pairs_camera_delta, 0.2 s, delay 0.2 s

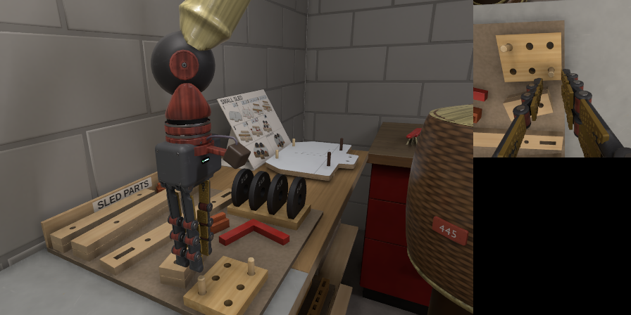R -62 144 480, 3 96 29, -49 27 -83, 29. Base. Camera 390, -3 -96 -29

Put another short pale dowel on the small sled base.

position x=+3 y=+43 z=+14 rotation rx=+0.1 ry=+0.6 rz=-0.2
